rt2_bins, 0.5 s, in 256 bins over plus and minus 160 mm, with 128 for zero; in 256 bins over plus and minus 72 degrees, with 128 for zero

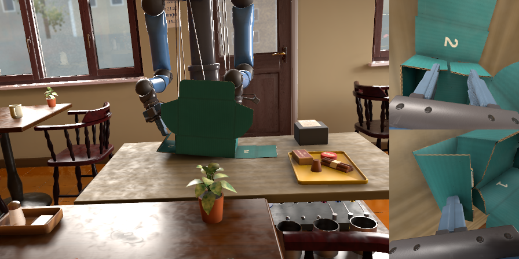R 426 -162 90, 37 38 -85, 11 89 45, 0. L 470 138 85, 7 0 -100, 99 -12 7, 53. Base. Camera 1863 86 484, -96 -8 -26, -6 100 -7

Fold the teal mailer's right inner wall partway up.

0 128 130 129 127 128 128 253 128 128 128 128 128 128 113 128 128 128
